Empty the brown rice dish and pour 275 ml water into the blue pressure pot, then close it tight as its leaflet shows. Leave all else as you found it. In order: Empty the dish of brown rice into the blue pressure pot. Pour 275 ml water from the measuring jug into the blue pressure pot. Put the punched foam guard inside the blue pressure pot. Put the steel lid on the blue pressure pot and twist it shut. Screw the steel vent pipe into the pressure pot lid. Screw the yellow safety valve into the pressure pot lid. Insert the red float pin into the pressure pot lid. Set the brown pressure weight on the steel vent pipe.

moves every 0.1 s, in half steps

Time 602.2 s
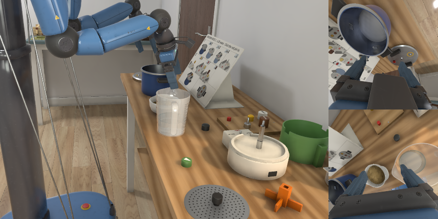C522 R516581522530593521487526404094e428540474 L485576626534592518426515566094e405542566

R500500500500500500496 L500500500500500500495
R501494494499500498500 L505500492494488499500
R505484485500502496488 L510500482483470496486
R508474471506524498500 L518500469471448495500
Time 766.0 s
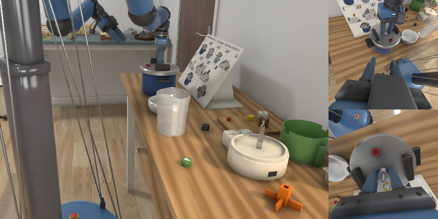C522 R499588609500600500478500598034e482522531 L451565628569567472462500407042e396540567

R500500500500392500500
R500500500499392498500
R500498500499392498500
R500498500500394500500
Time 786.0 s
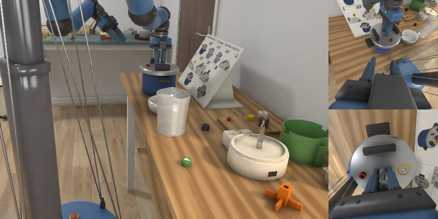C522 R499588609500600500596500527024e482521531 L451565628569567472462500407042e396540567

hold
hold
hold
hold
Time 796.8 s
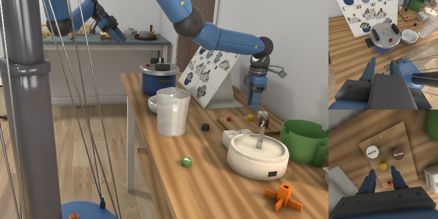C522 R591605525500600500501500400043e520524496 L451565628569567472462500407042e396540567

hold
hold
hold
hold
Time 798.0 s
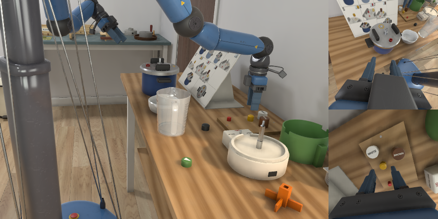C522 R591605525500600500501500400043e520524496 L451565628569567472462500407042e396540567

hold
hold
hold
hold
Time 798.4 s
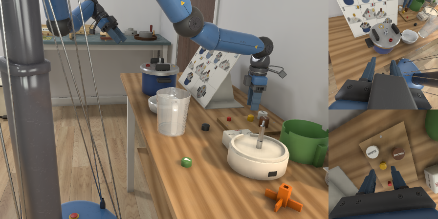C522 R591605525500600500501500400043e520524496 L451565628569567472462500407042e396540567

hold
hold
hold
hold
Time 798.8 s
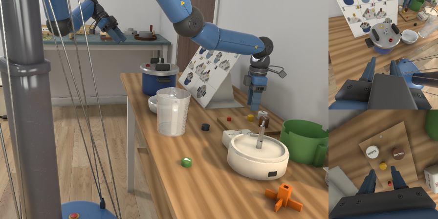C522 R591605525500600500501500400043e520524496 L451565628569567472462500407042e396540567

hold
hold
hold
hold
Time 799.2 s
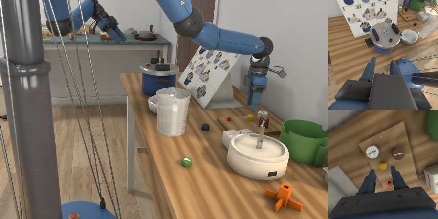C522 R591605525500600500501500400043e520524496 L451565628569567472462500407042e396540567

hold
hold
hold
hold
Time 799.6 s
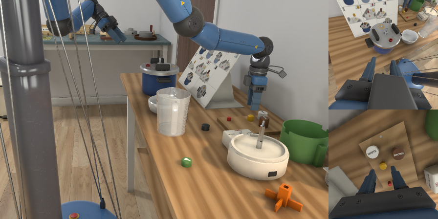C522 R591605525500600500501500400043e520524496 L451565628569567472462500407042e396540567

hold
hold
hold
R500512500
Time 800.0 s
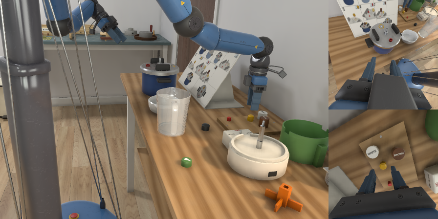C522 R591605525500600500501500400043e520524496 L451565628569567472462500407042e396540567

R500526500
R501540502
R501548502
R500542500
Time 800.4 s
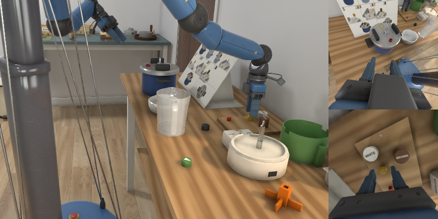C522 R592613525500600500501500400043e525520498 L451565628569567472462500407042e396540567

R500530500
R500516500
R500504500
hold
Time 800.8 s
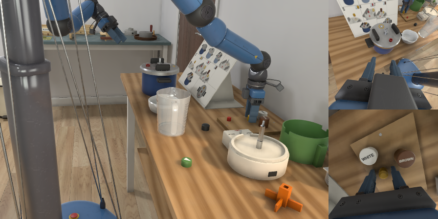C522 R592617525500600500501500400043e529516499 L452565628569567472462500407042e396540567

R500498500500498500460
R500500500500498500460
R500500500500500500460
hold
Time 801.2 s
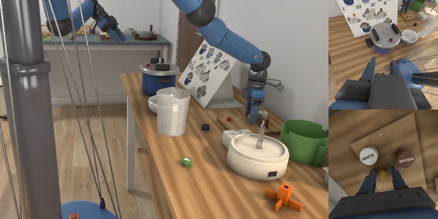C522 R592617526500600500501500400037e529516499 L451565628569567472462500407042e396540567

R499500498500500500463
hold
hold
R500498500
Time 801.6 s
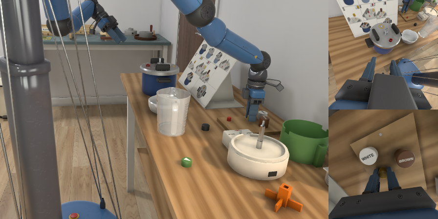C522 R591617525500600500501500400024e529516499 L451565628569567472462500407042e396540567

hold
hold
hold
hold
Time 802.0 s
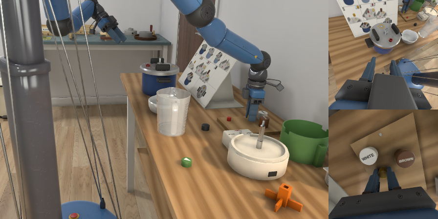C522 R592617525500600500501500400024e529516499 L451565628569567472462500407042e396540567

hold
R500480500
R498458501
R492438503
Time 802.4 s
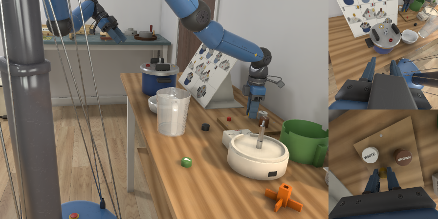C522 R592613526500600500501500400024e524521497 L452565628569567472462500407042e396540567

R484422508500496500500
R463422521500490500500
R443432534500484500500
R427448546498480501500
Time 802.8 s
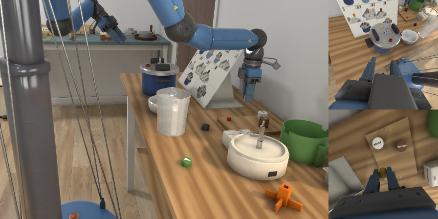C522 R584597530501600500508500400024e512529495 L451565628569567472462500407042e396540567

R417460552499478503500
R412466556501476502500
R410468557500476500500
R413468557498476501500
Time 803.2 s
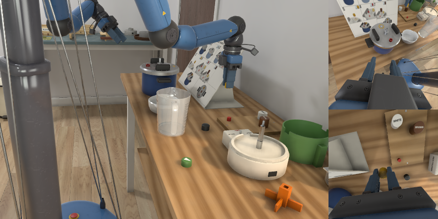C522 R566588542501600500526500403024e500534496 L451565628569567472462500407042e396540567

R415470561499476503500
R419474566501474502500
R422476571501474502500
R424480574501476502500
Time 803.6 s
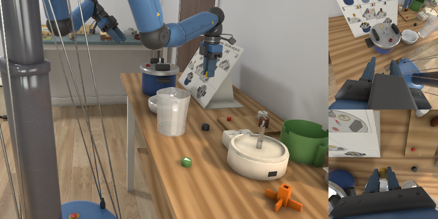C522 R548582557500600500544500410024e494536499 L451565628569567472462500407042e396540567

R429484578500476500500
R434486582500476500500
R439488586501476502500
R442492589501476502500
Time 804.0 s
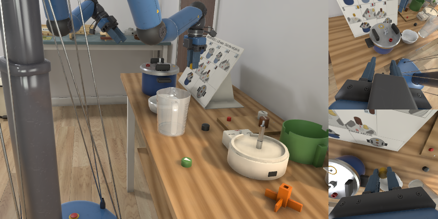C522 R533579575500600500560500420024e491533508 L451565628569567472462500407042e396540567

R443494590500476500500
R447496593500476500500
R447496593501476502500
R448496594503476501500
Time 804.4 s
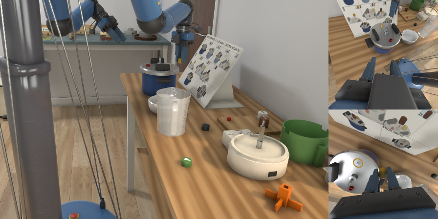C522 R522579596500600499573500432024e490526523 L451565628569567472462500407042e396540567

R451498590502476499500
R461510570500482500500
R476522544501490502500
R490518521503496501500
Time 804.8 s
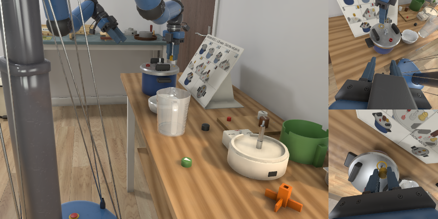C522 R513581612500600499582500443024e489516536 L451565628569567472463500407042e396540567

hold
R501500497
hold
hold
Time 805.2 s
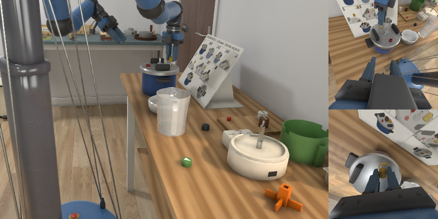C522 R513582612500600500582500443024e489516536 L452565628569567472462500407042e396540567

hold
hold
R500500500
hold
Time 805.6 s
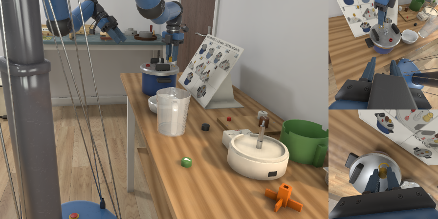C522 R513582612500600500582500443024e489516536 L451565628569567472462500407042e396540567

hold
hold
hold
hold
